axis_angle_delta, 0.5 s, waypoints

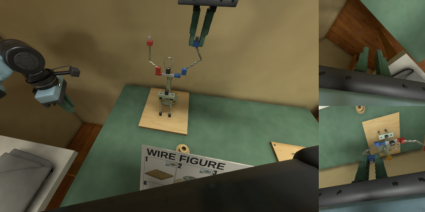R 501 -162 394, 0 0 -100, 36 93 0, 14. L 538 281 162, -1 0 -100, -99 -17 1, 17. Base. Head -10 52. Camera 202 -12 529, 61 -11 -79, -17 -98 0

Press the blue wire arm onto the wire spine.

right position: 0.9 1.5 0.3; rotation: -0.15 -0.98 0.10 0.3; gripper: 0.0
left position: 0.0 0.0 0.0; rotation: -0.13 0.97 0.20 0.1
base: 0.0 0.0 0.0
